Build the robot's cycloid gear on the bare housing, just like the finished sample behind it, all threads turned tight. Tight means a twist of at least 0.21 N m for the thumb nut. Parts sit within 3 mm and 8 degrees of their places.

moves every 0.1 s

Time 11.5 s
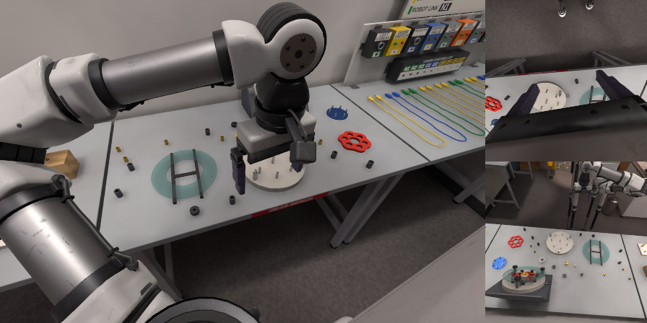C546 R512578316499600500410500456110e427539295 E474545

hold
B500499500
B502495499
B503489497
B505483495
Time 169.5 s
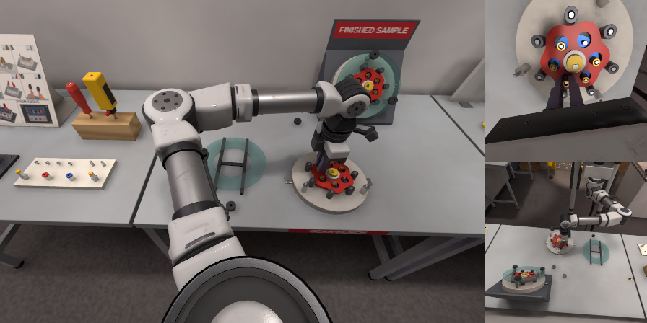C550 R555625349500600500508500400012e467566332 E503550

R500503500
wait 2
R500500500500500500510
R500500500500500500508
hold
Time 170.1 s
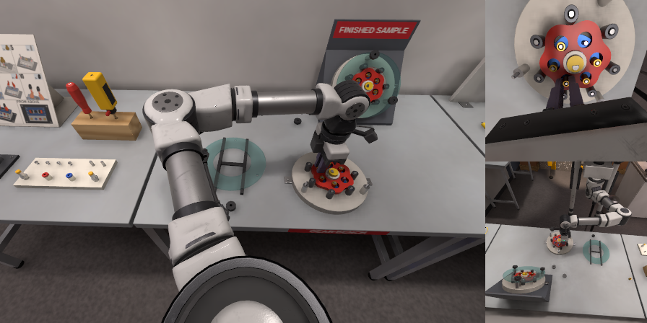C550 R555626349500600500508500400012e467566332 E503550

hold
hold
hold
R500499500e499503500
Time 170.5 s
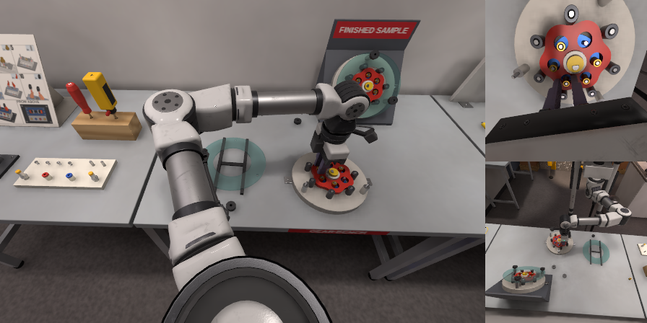C550 R555626349500600500508500400020e467566332 E503550

R499492501e500501500
R496484502e497494498
R487477506e491490495
R477475511500500500509e483489491
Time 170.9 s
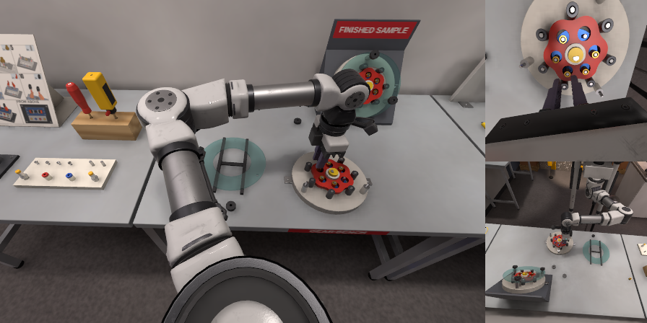C550 R552620351500600500508500400020e466565331 E503550

R465481519
R456490523
R452496526
R451499526
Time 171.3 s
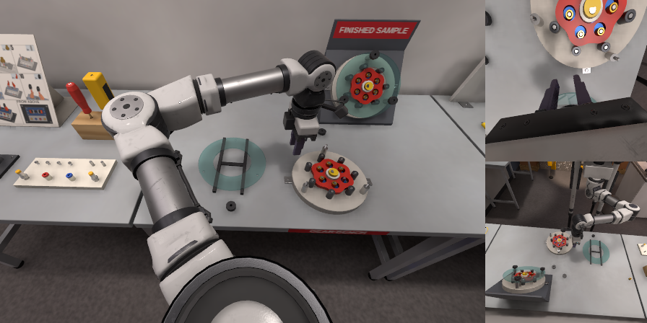C550 R535615360500600500508500400029e454563325 E503550

R451500526
R451501526
R451500526
R451500526
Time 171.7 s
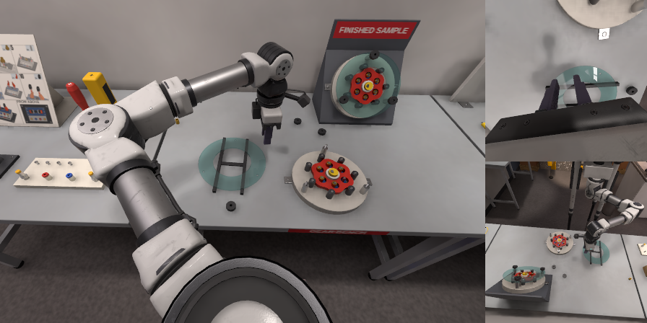C550 R514615371500600500508500400029e444564318 E503550

R451500526
R451500526
R451500526
R451500526
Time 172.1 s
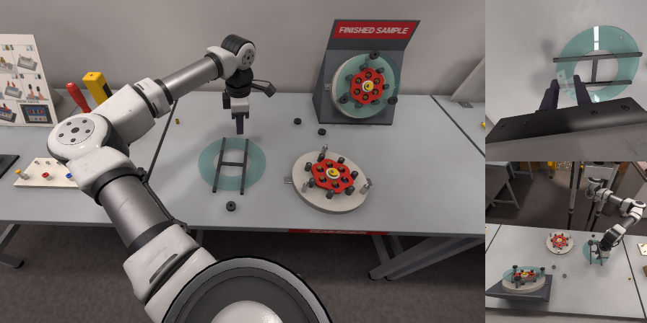C550 R494615381500600500508500400029e438565313 E503550

R451500526
R451500525
R451501525
R451501526
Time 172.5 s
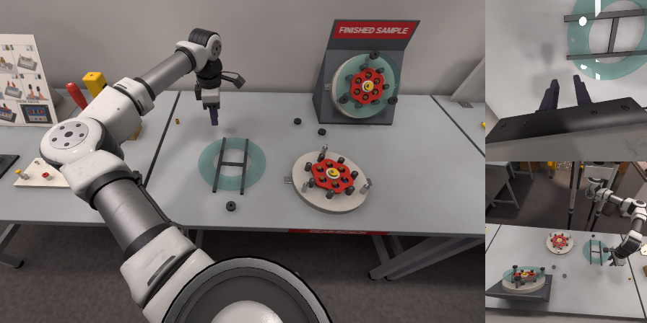C550 R474616391500600500508499400029e436565311 E503550

R452500526
R452500526
R452500526
R452501526
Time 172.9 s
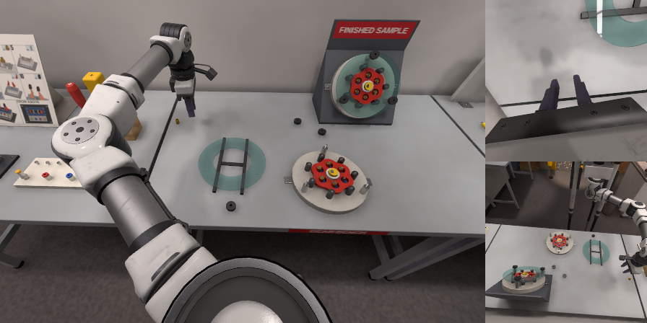C550 R454615402500600499508499400029e439566313 E503550

R455506524
R459512522
R469519517
R481523511
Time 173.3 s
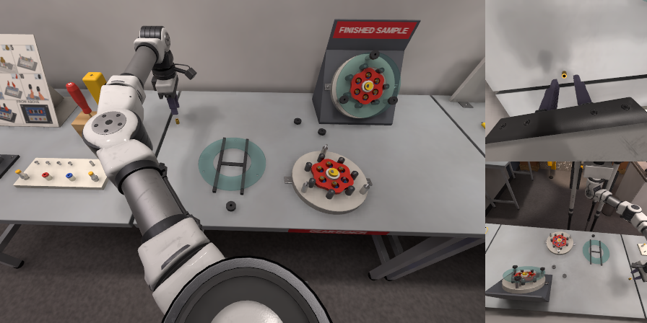C550 R440620409500600499508499400029e446568320 E503550

R492520506
R498513503
R499506501
R500502500
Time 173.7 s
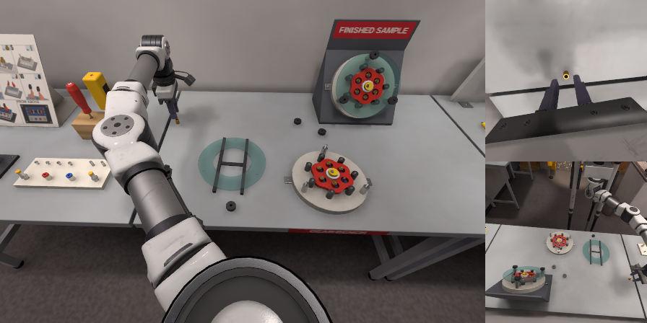C550 R438626411500600500508500400029e447571321 E503550

hold
hold
hold
R500505500
R500511500
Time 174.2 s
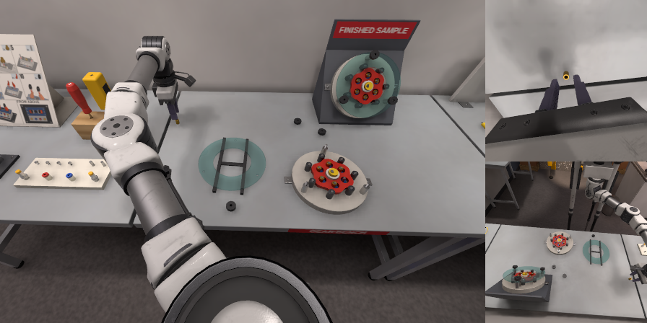C550 R438627411500600500508500400029e447571321 E503550

R500515500
R500515500
R500511500
R500506500
